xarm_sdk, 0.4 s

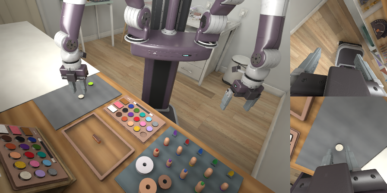R 332 -437 796, 0 1 -100, 0 -100 -1, 35. L 430 237 825, 0 0 -100, 0 -100 0, 94. Base. Camera 901 -189 1265, -76 7 -65, 2 100 8
right.set_servo_cartesian([331.8, -437.4, 795.8, -179.3, 0.1, 0.2])
right.set_gripper_position(320)
left.set_servo_cartesian([429.6, 236.9, 825.0, -180.0, 0.1, 0.0])
left.set_gripper_position(850)
base.move(0.0, 0.0, 0.0)

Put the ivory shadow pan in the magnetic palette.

right.set_servo_cartesian([331.7, -438.7, 775.9, -179.5, 0.1, 0.1])
left.set_servo_cartesian([429.5, 237.1, 825.0, -180.0, 0.1, 0.0])
